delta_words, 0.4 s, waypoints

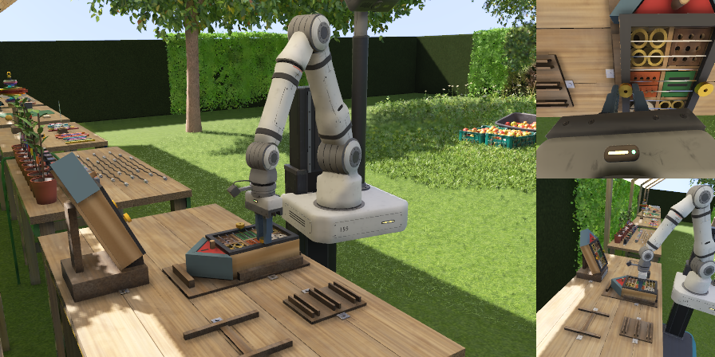R -23 489 1270, -1 100 0, -58 -1 82, 23. Base. Camera 594, -1 25 97, 100 2 0

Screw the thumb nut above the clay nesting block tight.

R right 1 tipnear 1 cw 42 close 23 B500500500
